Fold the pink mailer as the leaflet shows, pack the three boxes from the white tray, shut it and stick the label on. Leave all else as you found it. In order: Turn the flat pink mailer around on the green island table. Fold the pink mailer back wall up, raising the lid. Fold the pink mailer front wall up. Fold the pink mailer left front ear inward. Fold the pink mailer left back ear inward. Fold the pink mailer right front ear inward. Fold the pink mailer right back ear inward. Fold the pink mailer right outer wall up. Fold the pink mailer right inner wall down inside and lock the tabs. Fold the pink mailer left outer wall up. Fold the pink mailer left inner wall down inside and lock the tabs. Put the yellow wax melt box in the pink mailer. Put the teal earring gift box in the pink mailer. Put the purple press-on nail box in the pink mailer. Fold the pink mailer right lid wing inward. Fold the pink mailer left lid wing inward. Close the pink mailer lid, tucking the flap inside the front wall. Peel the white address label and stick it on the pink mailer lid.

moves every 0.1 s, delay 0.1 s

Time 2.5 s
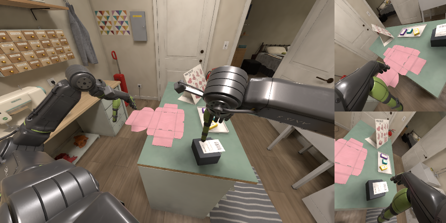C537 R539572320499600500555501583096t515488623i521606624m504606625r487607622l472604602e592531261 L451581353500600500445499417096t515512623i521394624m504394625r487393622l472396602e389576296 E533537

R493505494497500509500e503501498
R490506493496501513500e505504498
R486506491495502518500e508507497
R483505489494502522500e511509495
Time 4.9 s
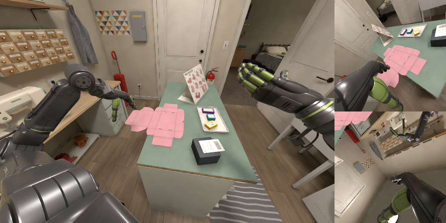C537 R580532332528477593404490527096t515488623i521606624m504606625r487607622l472604602e626563217 L451580353500600500445499417096t515512623i521394624m504394625r487393622l472396602e388576297 E533537

R545525493473518544500
R533523489475517541500
R525522484477516539500
R517523479478516536500
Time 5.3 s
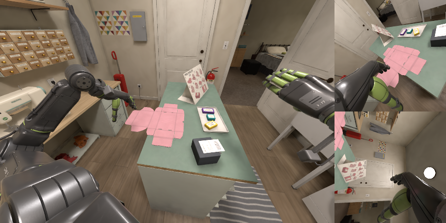C537 R599546329547539579437453561096t515488623i521606624m504606625r487607622l472604602e627561213 L451580353500600500445499417096t515512623i521394624m504394625r487393622l472396602e388576296 E533537

R511523476479515533500
R506521473479514530500
R502520472480513526500
R499517471482513523500
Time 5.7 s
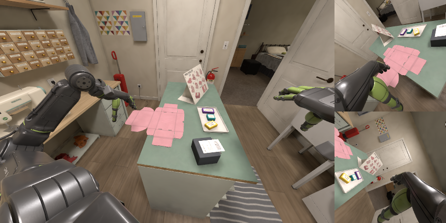C537 R603558317532580550477455586096t515488623i521606624m504606625r487607622l472604602e627558211 L451580353500600500445499417096t515512623i521394624m504394625r487393622l472396602e388576297 E533537

R497514472483511520500
R496512473484510516500
R496510475486509513500
R497508477488507511500
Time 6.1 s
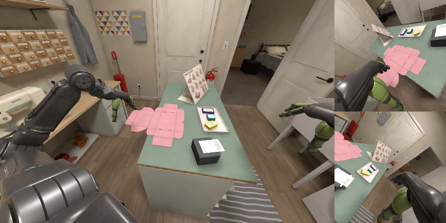C537 R600566304511597522505477597096t515488623i521606624m504606625r487607622l472604602e627556209 L451580353500600500445499417096t515512623i521394624m504394625r487393622l472396602e388576297 E533537

R497506480490505509500
R498505484492504506500
R499503488494503504500
R499501493496502502500
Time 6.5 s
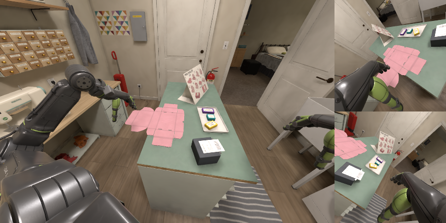C537 R598569296502599510514490599096t515488623i521606624m504606625r487607622l472604602e627556208 L451580353500600500445499417096t515512623i521394624m504394625r487393622l472396602e388576297 E533537

R500500496
hold
hold
R500499499
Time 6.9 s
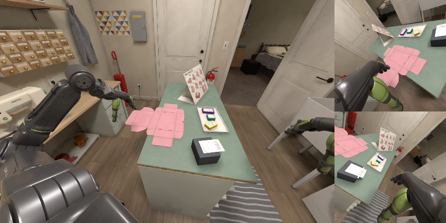C537 R598569296502600508514492599096t515488623i521606624m504606625r487607622l472604602e627555208 L451580353500600500445499417096t515512623i521394624m504394625r487393622l472396602e388576297 E533537

hold
hold
R500498498
R500498497
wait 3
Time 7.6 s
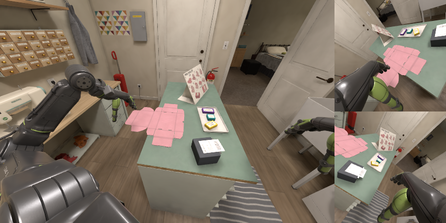C537 R598569295502600508514492599096t515488623i521606624m504606625r487607622l472604602e627555208 L451580353500600500445499417096t515512623i521394624m504394625r487393622l472396602e388576297 E533537

B500503503
B498511512
B496522525
R495498501500500500500 B494533538
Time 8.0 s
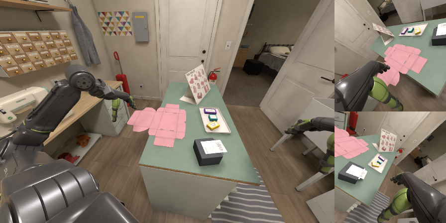C536 R598569296501600509515491599096t515488623i521606624m504606625r487607622l472604602e626555206 L450580353499600500445499417096t515512623i521394624m504394625r487393622l472396602e389576298 E533537

B492543549
B491550556
B490553561
B489554562
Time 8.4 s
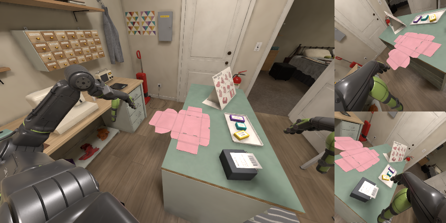C537 R598569295501600508514492599096t515488623i521606624m504606625r487607622l472604602e627555207 L450581353500600499445499417096t515512623i521394624m504394625r487393622l472396602e388576296 E533537

B489553560
B490549556
B492542549
B494533539
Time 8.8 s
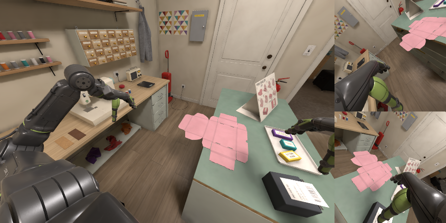C537 R599568295502600508514492599096t515488623i521606624m504606625r487607622l472604602e630555204 L451581353500600499445500417096t515512623i521394624m504394625r487393622l472396602e393576297 E533537

B496523527
B498512514
B500504501
B500504492
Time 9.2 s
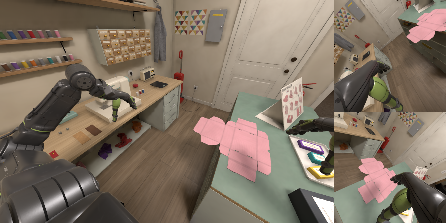C537 R600568295501600508515492599096t515488623i521606624m504606625r487607622l472604602e629556206 L452580352500600500445500417096t515512623i521394624m504394625r487393622l472396602e390575296 E533537

R501499499 B500509486
B501514480
B501519473
B500525466
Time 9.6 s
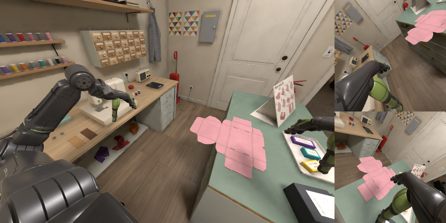C537 R598569296501600508514491599096t515488623i521606624m504606625r487607622l472604602e628555209 L450580353499600500445499417096t515512623i521394624m504394625r487393622l472396602e388576295 E533537

B500529460
B501532454
B502535448
B503539443
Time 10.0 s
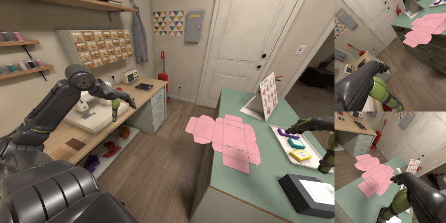C536 R598568296501600509514491599096t515488623i521606624m504606625r487607622l472604602e629555210 L451580353499600500445499417096t515512623i521394624m504394625r487393622l472396602e388576294 E533537

B503543438
B503546434
B503548430
B503551427
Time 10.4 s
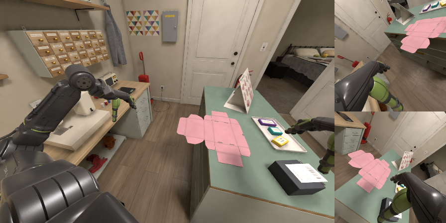C537 R598568296501600509514491599096t515488623i521606624m504606625r487607622l472604602e627555208 L451580353499600500445499417096t515512623i521394624m504394625r487393622l472396602e388576297 E533537

B504553424
B504555420
B504556418
B504557417
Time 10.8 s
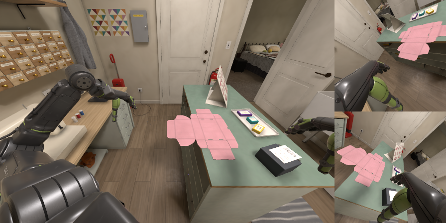C537 R598568296501600509514491599096t515488623i521606624m504606625r487607622l472604602e631555210 L451580353500600500445499417096t515512623i521394624m504394625r487393622l472396602e389576292 E533537

B505558416
B505558416
B505558416
B504557417
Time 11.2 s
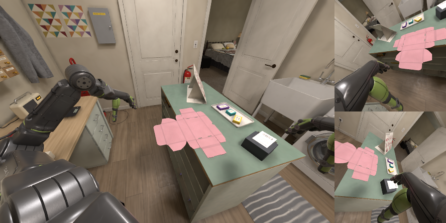C537 R598568296501600509514491599096t515488623i521606624m504606625r487607622l472604602e631555210 L451580353500600500445499417096t515512623i521394624m504394625r487393622l472396602e389576292 E533537

B504556418
B504555420
B504554423
B504552426
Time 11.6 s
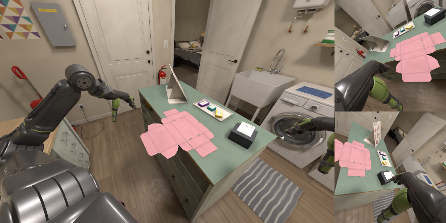C537 R598568296501600509514491599096t515488623i521606624m504606625r487607622l472604602e631555210 L451580353500600500445499417096t515512623i521394624m504394625r487393622l472396602e389576292 E533537

B503549429
B503546433
B503543437
B502539442
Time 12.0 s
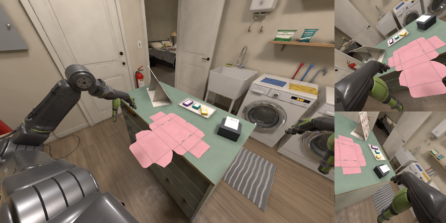C537 R599568295501600509514491599096t515488623i521606624m504606625r487607622l472604602e630555209 L451580353500600499445499417096t515512623i521394624m504394625r487393622l472396602e389576293 E533537

B501536448
B501532454
B501528459
B501524465
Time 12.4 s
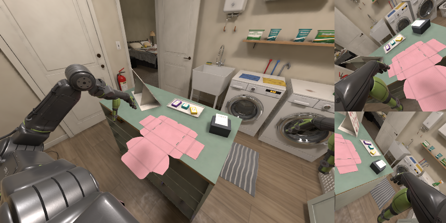C537 R599568295501600508514491599096t515488623i521606624m504606625r487607622l472604602e628555207 L451580353500600499445499417096t515512623i521394624m504394625r487393622l472396602e389576297 E533537

B501520472
B501515478
B500510485
B500506492
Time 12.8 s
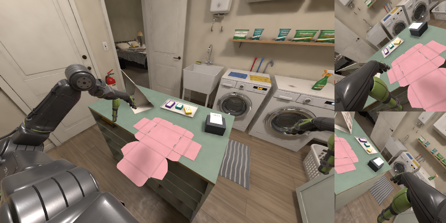C537 R599568295501600508514492599096t515488623i521606624m504606625r487607622l472604602e628555207 L451580353500600499445499417096t515512623i521394624m504394625r487393622l472396602e389576296 E533537

B500503497
B499506500
B499514500
B498523500
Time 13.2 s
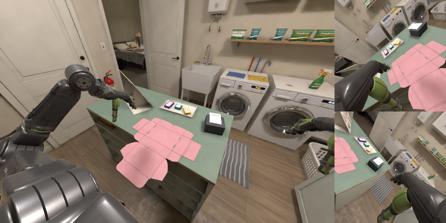C536 R598569296501600509514491599096t515488623i521606624m504606625r487607622l472604602e627555208 L450580353499600500445499417096t515512623i521394624m504394625r487393622l472396602e388576297 E533537

B498531500
B498537500
B497543499
B496549499
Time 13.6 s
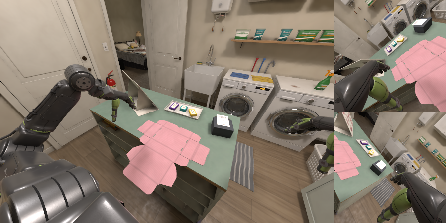C537 R598569296501600508514492599096t515488623i521606624m504606625r487607622l472604602e629555206 L450580353499600500445499417096t515512623i521394624m504394625r487393622l472396602e390576295 E533537

B496553499
B497556500
B496559500
B496560499
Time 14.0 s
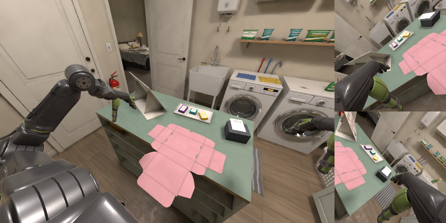C537 R598568296501600509514491599096t515488623i521606624m504606625r487607622l472604602e627555208 L451580353499600500445499417096t515512623i521394624m504394625r487393622l472396602e388576297 E533537

B496561499
B496560499
B496559500
B496556499
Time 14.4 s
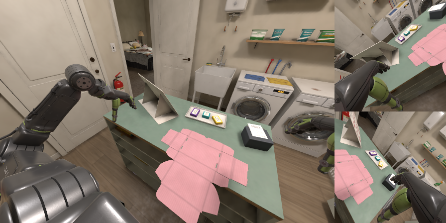C537 R598568295501600508514492599096t515488623i521606624m504606625r487607622l472604602e628555207 L451580353500600499445499417096t515512623i521394624m504394625r487393622l472396602e389576296 E533537

B497552499
B497547499
B497541500
B497535500
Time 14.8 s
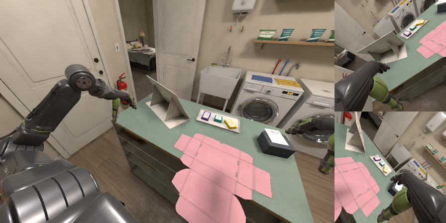C537 R599568295501600508514492599096t515488623i521606624m504606625r487607622l472604602e628555206 L451581353500600499445499417096t515512623i521394624m504394625r487393622l472396602e389576296 E533537

B498528500
B499521500
B499513500
hold
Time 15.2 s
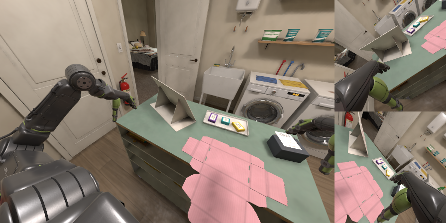C537 R599568295501600508514492599096t515488623i521606624m504606625r487607622l472604602e628555206 L451580353500600499445499417096t515512623i521394624m504394625r487393622l472396602e389575296 E533537

hold
hold
hold
hold
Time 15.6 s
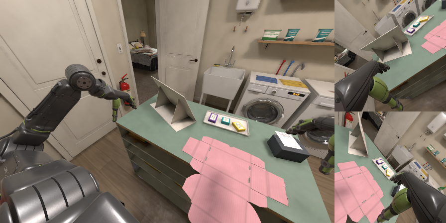C537 R598569296501600509514491599096t515488623i521606624m504606625r487607622l472604602e627555208 L451580353499600500445499417096t515512623i521394624m504394625r487393622l472396602e388576297 E533537

hold
hold
hold
hold
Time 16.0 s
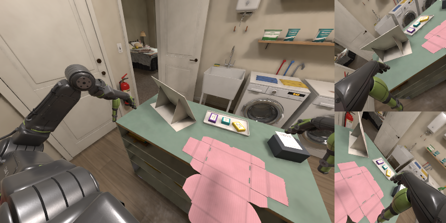C537 R598568296501600508514492599096t515488623i521606624m504606625r487607622l472604602e627555207 L451580353500600499445499417096t515512623i521394624m504394625r487393622l472396602e388576297 E533537

E498501
E482509
E452522
E419538
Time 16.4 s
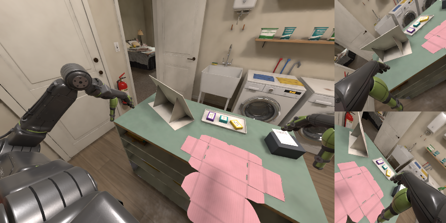C540 R590567307500600509503491600096t515488623i521606624m504606625r487607622l472604602e629554222 L437579347500600499455499411096t515512623i521394624m504394625r487393622l472396602e381575284 E527540

E394549
E384554
E394549
E422537
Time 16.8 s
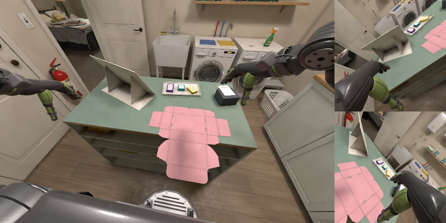C552 R544563341496600508458492590096t515488623i521606624m504606625r487607622l472604602e617549284 L389574308500600499500499400096t515512623i521394624m504394625r487393622l472396602e368570227 E500552

hold
hold
hold
hold
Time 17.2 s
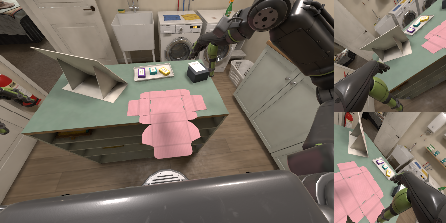C555 R533562346496600507449492586096t515488623i521606624m504606625r487607622l472604602e611548296 L382573297500600499510499401096t515512623i521394624m504394625r487393622l472396602e369569214 E494555

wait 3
Lt504498501i500498499
Lt530479502i501490496m500493499r500498499
Lt555449491i503474485m500482496r499488496l498496498
Lt556421471i505467477m500468489r497480491l494491493
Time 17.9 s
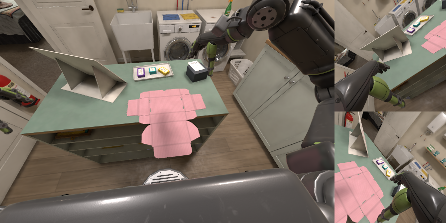C555 R533562346496600507449492585096t515488623i521606624m504606625r487607622l472604602e611548296 L382573297500600499510499401093t544494625i522385620m504386624r487390620l472395602e369569214 E494555

Lt522410454i505472477m500463480r496468480l490485487
Lt490430460m500475485r496475482l490484485
Lt480462477m500488491l493489488
Lt485486493m501494494r499494493l497494493
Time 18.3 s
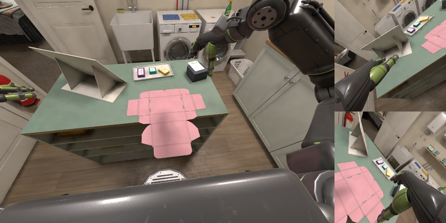C555 R533562346496600507449492585096t515488623i521606624m504606625r487607622l472604602e611548296 L382573297500600499510499401032t565402577i526360602m504351606r483358601l461379588e369569214 E494555

Lt490494498i500496495l499498497
Rt504502501i500502499
Rt531521502i501510496m500507499r500502499 Lr500499499
Rt555551491i503526485m500518496r499512496l498503498 Lt499499499
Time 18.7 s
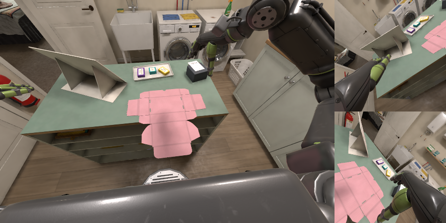C555 R533562346496600507449492585096t533497625i521610623m504610625r487608621l472604602e611548296 L382573297500600499510499401028t556397575i526359601m505347602r482355597l460377585e369569214 E494555

Rt555579471i505533477m500532489r497520491l494509493
Rt522590454i505528477m500537480r496532480l490515487
Rt491570459m501524485r496525482l490518483
Rt479539477m501511491l493512488
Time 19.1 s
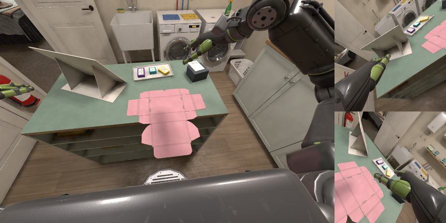C555 R533562346496600507449492585040t575587583i526638603m504647608r484638604l464616593e611548296 L382573297500600499510499401028t556396575i526359601m505347602r482355597l460377585e369569214 E494555

Rm500506494r499507493
Rt490506498m500505495l499502496
R502502498r500502498 L503500500501501500500
R505509497t496502499 L507504504503502500500
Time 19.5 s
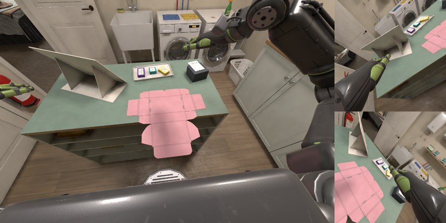C555 R533562346496600507449491585028t557603575i527640601m504653602r483645598l460622587e611549296 L382574297500600500510500400028t556396575i526359601m505347602r482355597l460377585e369569214 E494555

R510520495500501500500 L514509509506504500500
R515532492500502500500l499502498 L522516515510507499500
R519541490501503501500 L527521519513509499500
R520546489501503501500 L529523521514510499500
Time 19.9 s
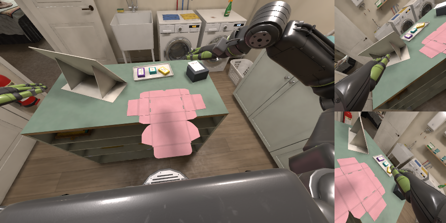C555 R539578343495600508452491587028t555604575i527640601m504653602r483645598l460623585e618554288 L392582306502599515498516401028t556396575i526359601m505347602r482355597l460377585e371574211 E494555

R521547488i500503496l500501498 L531524522514511499500
R521548489500502500500 L531524523515511499500
R520548490500503500500l501500500 L531524522515511499500
R520548489500503500500l500499501 L533524520514510499500e505510499
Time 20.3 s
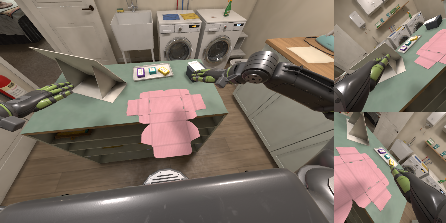C555 R548599338496600508455491589028t555604575i526640601m504653602r483645598l460624584e625559275 L405592316508593535483536408028t556396575i526359601m505347602r482355597l460377585e374581210 E494555

R520547489501503500500l500499501 L536524519511509499500e501505506
R520548489501503500500 L538525520507509500500e496502519
R519546490500502500500 L538524521502507501500e494503531
R517541491500502500500 L534522521497505501500e499511538
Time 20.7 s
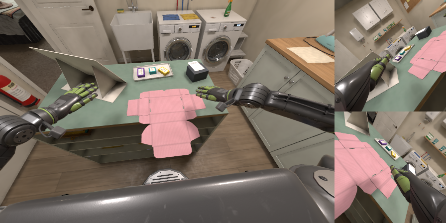C555 R555617334496600509458490590028t555604575i526640601m504653602r483645598l460623585e629560265 L420602324512591541473542413028t556396575i526359601m505347602r482355597l460377585e373582218 E494555

R515537493500502501500 L531520521495503502500e509526540
R512536494500502501500 L534522522494503502500e519536544
R510535494 L539524523493504503500e525538548
R506527496 L541524524493504503500
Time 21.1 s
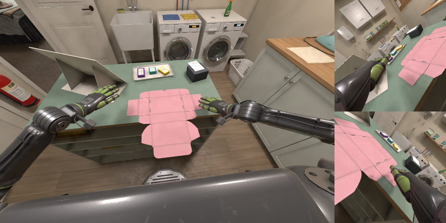C555 R561633331495599509460490591028t555604575i526640601m504653602r483645598l460623585e629561262 L435612333511594531467533412028t556396575i526359601m505347602r482355597l460377585e380596237 E494555

R502517498 L543525523493504503500
R500507499 L543524523493504503500
R500502499 L542525523493504503500
L540525522493504503500
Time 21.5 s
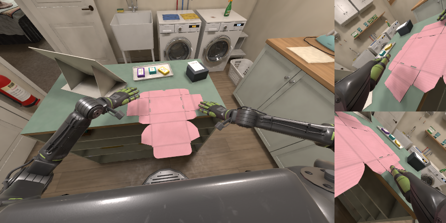C555 R561638331495599509460490591028t555604575i526640601m504653602r483645598l460623585e629563262 L454624343508598520460521411028t556396575i526359601m505347602r482355597l460377585e395606256 E494555

L539525521493504502500
L532525517494503502500
L522525512496502501500
L512521506
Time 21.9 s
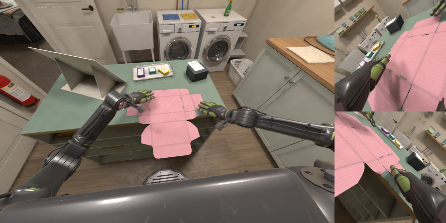C555 R561638331495599509460490591028t555604575i526640601m504653602r483645598l460623585e629563262 L468635351505599509455511411028t556396575i526359601m505347602r482355597l460377585e408610267 E494555

L503514501500501500500
L500507499
L499502499
hold
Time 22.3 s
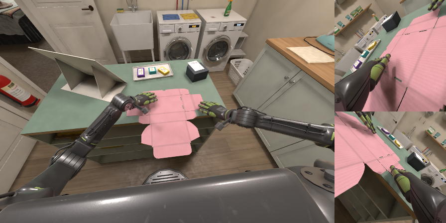C555 R561638331495599509460490591028t555604575i526640601m504653602r483645598l460623585e629563262 L469640351505599509454510412028t556396575i526359601m505347602r482355597l460377585e410611267 E494555

hold
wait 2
L498498499
R498498499 L498498498
hold
